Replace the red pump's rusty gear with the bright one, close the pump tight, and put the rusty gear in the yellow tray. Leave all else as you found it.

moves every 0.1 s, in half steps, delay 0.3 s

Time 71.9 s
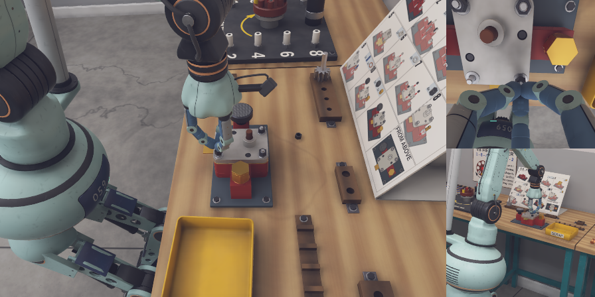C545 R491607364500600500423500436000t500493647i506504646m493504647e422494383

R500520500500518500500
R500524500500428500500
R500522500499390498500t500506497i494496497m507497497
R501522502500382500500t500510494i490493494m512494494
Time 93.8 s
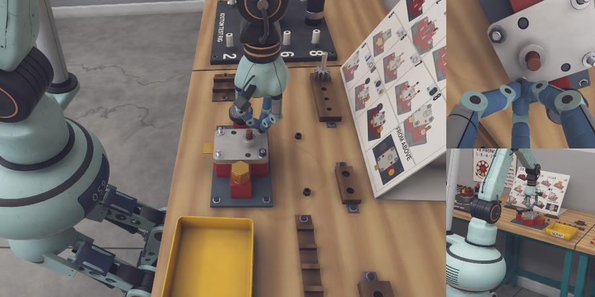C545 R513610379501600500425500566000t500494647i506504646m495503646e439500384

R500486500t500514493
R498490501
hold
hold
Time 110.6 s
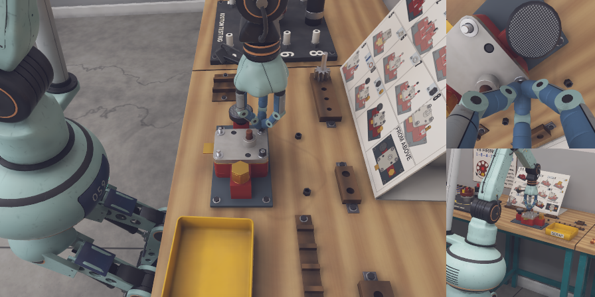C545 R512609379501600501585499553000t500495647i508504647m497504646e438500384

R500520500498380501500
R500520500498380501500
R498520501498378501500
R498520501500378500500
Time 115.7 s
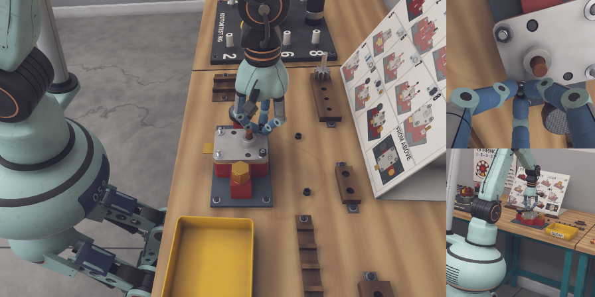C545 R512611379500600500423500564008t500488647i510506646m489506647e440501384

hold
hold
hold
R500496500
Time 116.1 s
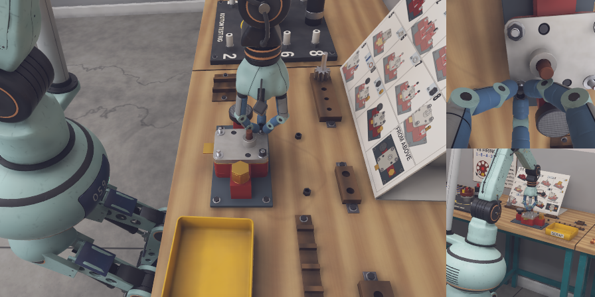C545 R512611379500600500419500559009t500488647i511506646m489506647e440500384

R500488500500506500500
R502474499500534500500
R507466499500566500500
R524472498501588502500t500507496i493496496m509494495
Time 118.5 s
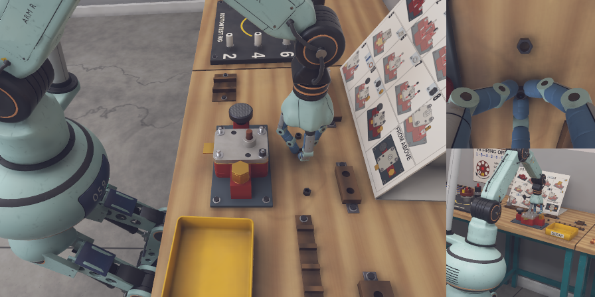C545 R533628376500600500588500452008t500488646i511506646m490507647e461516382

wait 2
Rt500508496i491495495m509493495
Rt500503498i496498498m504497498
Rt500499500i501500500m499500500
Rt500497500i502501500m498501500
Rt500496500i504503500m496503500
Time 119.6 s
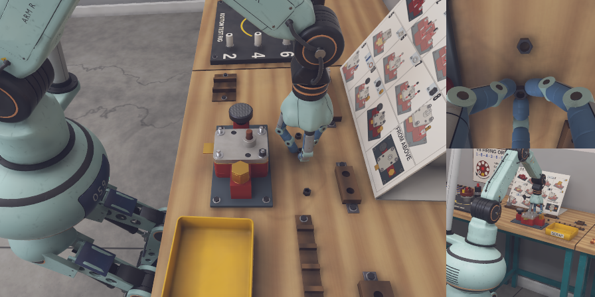C545 R533628376500600500588500452015t500484647i514508646m488508647e461516382

R500486500
R500470500500498500500
R498474501
Rt500499500
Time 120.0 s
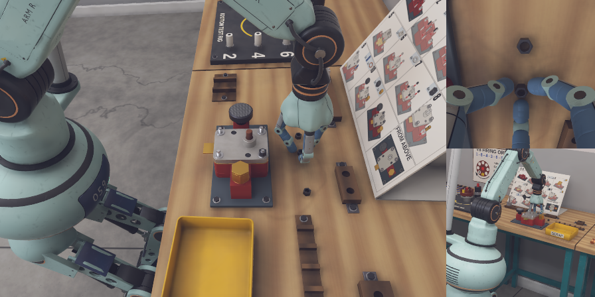C545 R533626376500600500588500452019t500483647i515509646m485510646e461515382

hold
Rm500499500
R500498500500502500500t500504500i497499500m503498500
R500482500500530500500t500505500i496498500m504497500
R500460500500564500500t500505500i496498500m504497500
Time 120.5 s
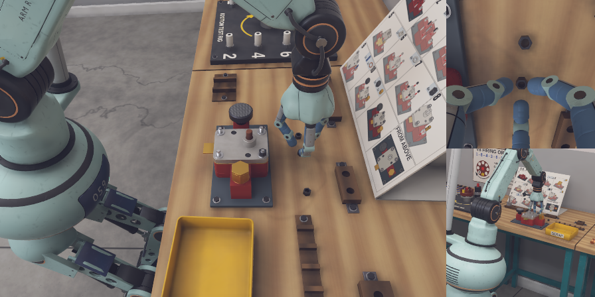C545 R533624377500600500588500453020t500482647i515509646m484510647e459514382

R499444498500590500500t500505500i496497500m504497500
R497440497500600503500t500505500i496497500m504497500
R492446493500604503500t500505500i496497500m505498500
R484456490500606500500t500505500i495498500m505498500
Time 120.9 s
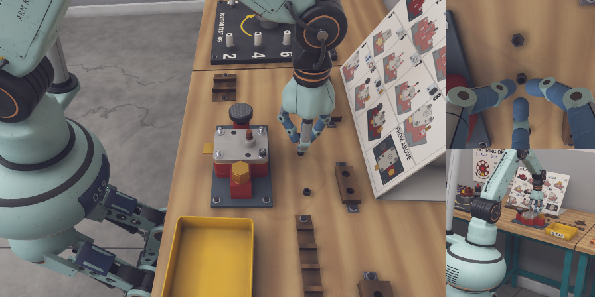C545 R533616376500600500561500421009t500488647i511506647m489506647e456511382

R473466483500606500500t500505500i495498500m505497500
R463478476501604502500t500503499i497498498m503498498
R453488471501606502500t500505497i494496496m506496496
R449496469498604501500t500506497i493496496m507496496
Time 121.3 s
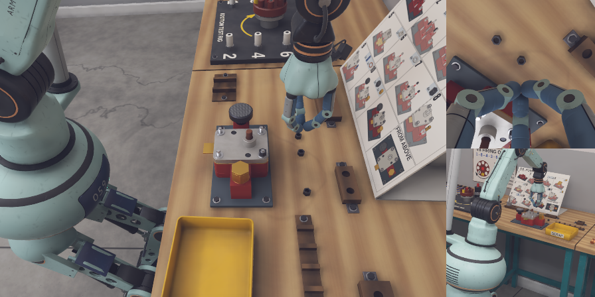C545 R530607375500600500496500400001t500493647i507505647m492505647e450507382

R448502468498604501500i494496497
R450506471500604500500t500505498m506496497
R460514476501600502500
R472522481500588503500i494496497
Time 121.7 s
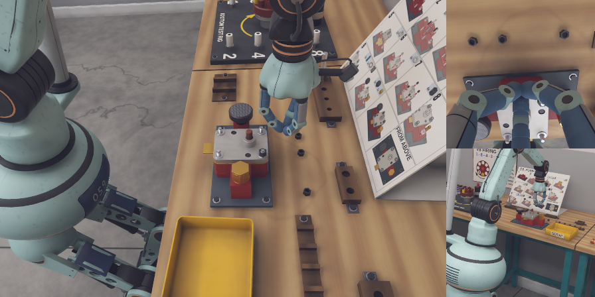C545 R520604368500600500426500433000t500494647i507504647m493504647e442502381

R487518490498556501500
R496506498500520500500
hold
hold
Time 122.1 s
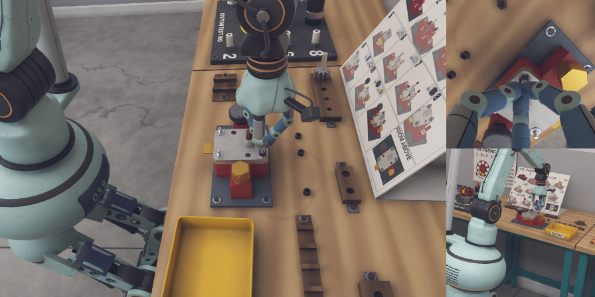C545 R512608363500600500400500496000t500493647i507504647m493504647e439500380

R500518500500450500500
R500534500500400500500
R500526500499384498500i494497497
R500522500500380500500t500509495i491494495m512494493
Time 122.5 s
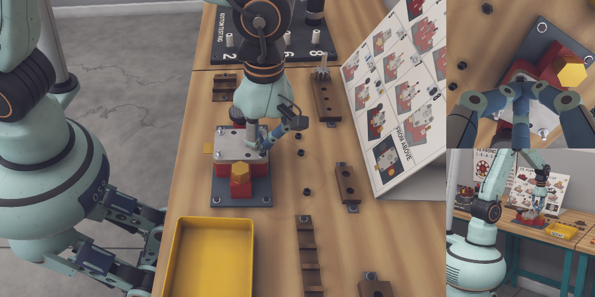C545 R512609363500600500400500495000t500493647i507504647m493504647e440501380

R500522500500382503500t500513493i486491492m517491490
R500522500500382500500
R500522500500380500500
R500522500500380500500
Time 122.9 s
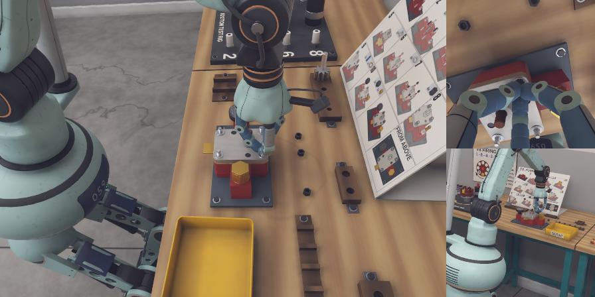C545 R512610363500600500440500420000t500493647i505504646m492504647e440501380

R498522501500380503500
R498522501500382503500
R500522500501382502500
R498522501501380502500
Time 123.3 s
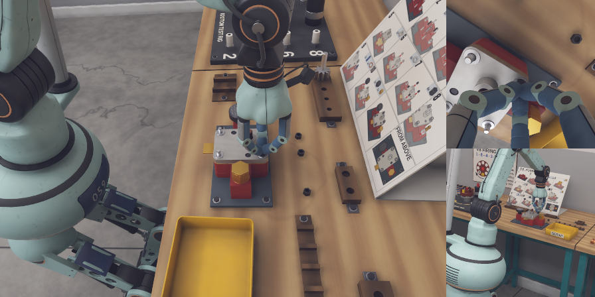C545 R512610363501600500525500403000t500493647i505503646m492504647e440501380

R498522501498382501500
R498522501498382501500
R497522500501382502500
R499522498501382502500
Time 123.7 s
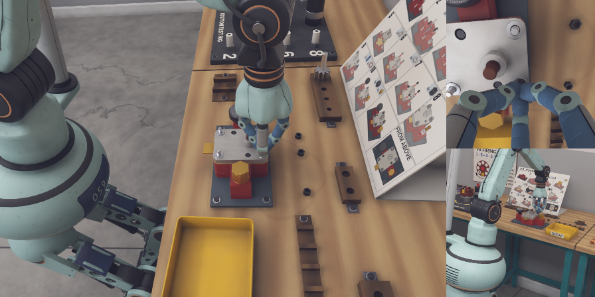C545 R512610363501600500591499459000t500493647i505503646m493504647e440501380

R499522498498380501500
R497522500498382501500
R499522498498380501500
R499522498498380501500
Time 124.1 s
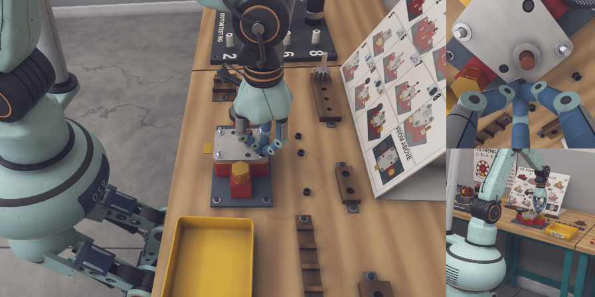C545 R512610363501600500589499545000t500493647i505503646m493504647e440501380

R499522498498382501500
R499522498500380503500
R499522498500378503500
R499522498500382500500
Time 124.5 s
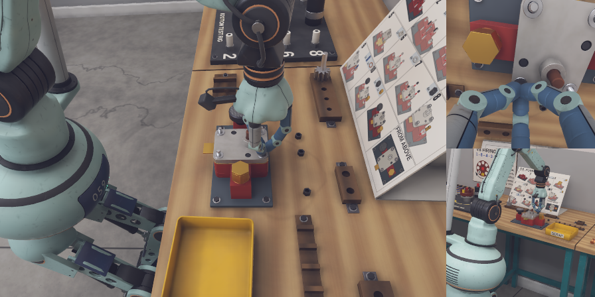C545 R512610363501600500520500598000t500493647i505503646m493504647e440501380

R499522498500380500500
R499520498500390500500
R499504498498430501500
R500488500498474501500
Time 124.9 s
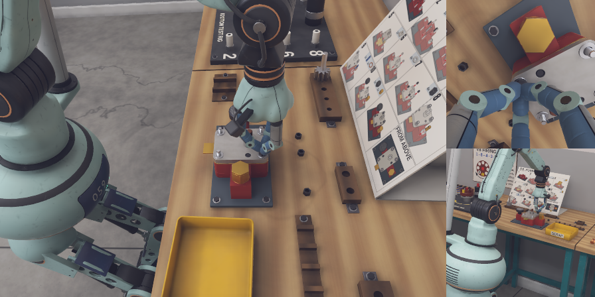C545 R512610363500600500436500577000t500493647i504503646m493504647e440501380

R500484500
R499490498i486491491
hold
hold
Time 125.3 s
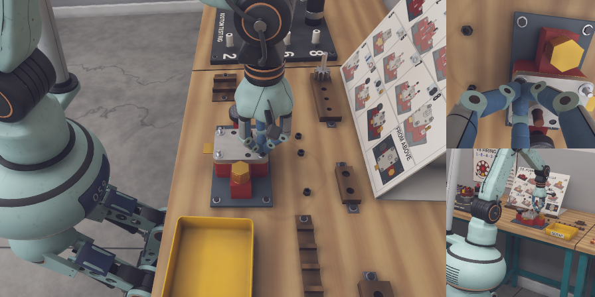C545 R512609363500600500410500543000t500494647i505504647m494503647e439500380

R500500500500550500500
R500500500500600500500
R500500500501618502500
R500500500501618502500t500507497i493496496m508496495
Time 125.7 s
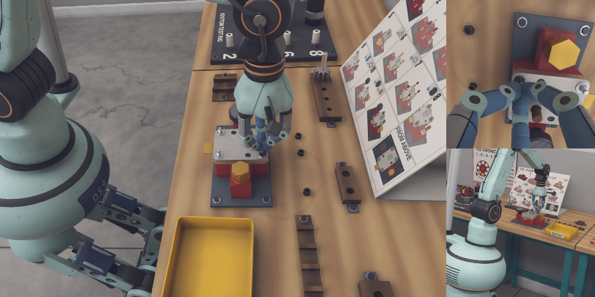C545 R512608363500600500412500547000t500494647i505503647m494503647e439500380

R500500500500618500500t500504498i496497498m505497497
R500500500500616500500i496498498
R500500500500616500500i496498497
R502500499501618502500
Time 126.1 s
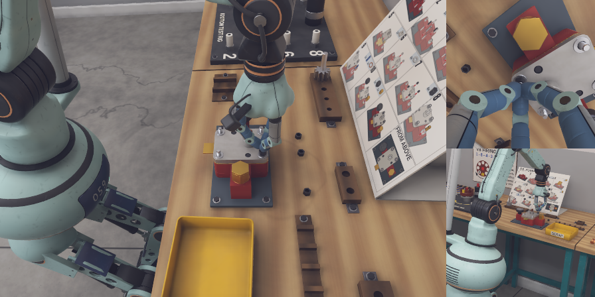C545 R512608363500600500481500598000t500493647i505504647m493504647e439500380

R500500500501620502500
R500502500500618500500
R500500500500618500500
R500500500501616502500
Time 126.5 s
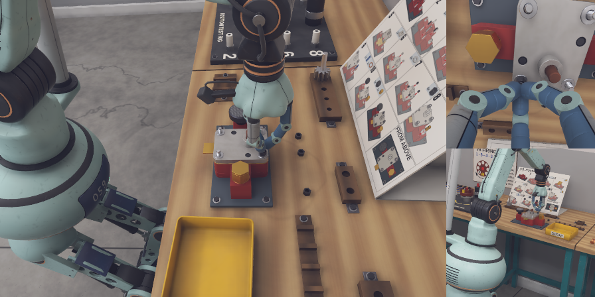C545 R512608363500600500565500576000t500493647i506504647m493504648e439500380

R500500500501618502500
R500500500500618500500
R500500500500620500500
R500500500501618502500
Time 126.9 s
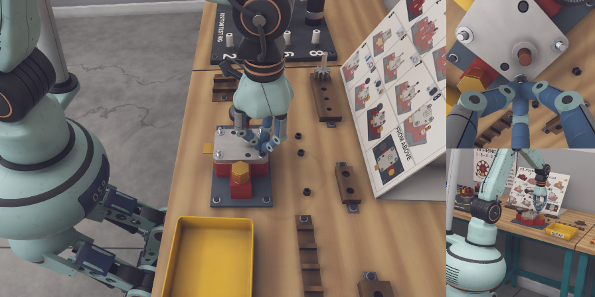C545 R512608363500600500600500498000t500493647i506504647m493504648e439500380

R500500500501616502500
R500500500500616500500
R500500500500620500500
R500500500500620500500
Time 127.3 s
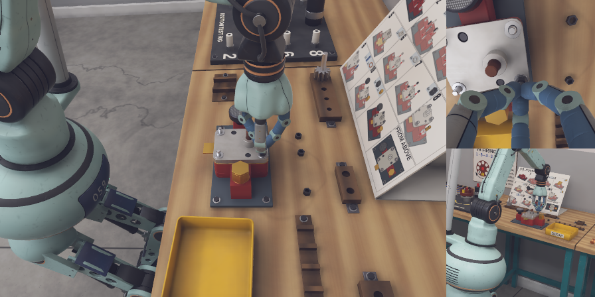C545 R512608363500600500560501420000t500493647i506504647m493504648e439500380

R500500500501618502500
R500500500501618502500t500504498
R500502500498616501500
R500502500498618501500
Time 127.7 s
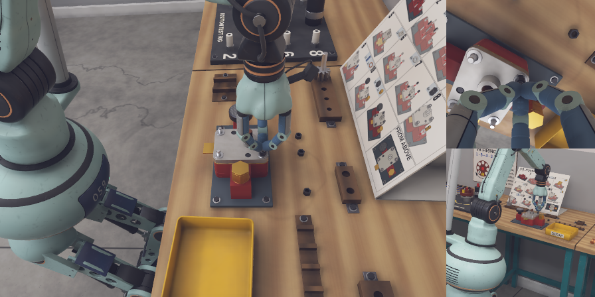C545 R512608363500600501463500407000t500493647i506504647m493504648e439500380

R500506500500618500500
R500514500500602500500
R500522500500518500500m505497497
R500524500500430500500i496498498
